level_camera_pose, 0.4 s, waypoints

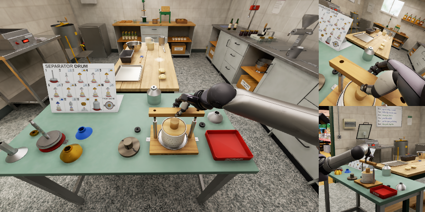R 71 343 356, -47 88 0, -1 0 100, 30, tips 13 18 105, 20 60 105, 4 60 105, -8 36 47. Base. Camera 554, 0 66 75, 100 0 0
R518586339453588500499500600030t500500500i500500500m500500500r500500500 B500500500

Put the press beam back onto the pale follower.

R518587339452588498498501600015t504538483i498479493m500480492
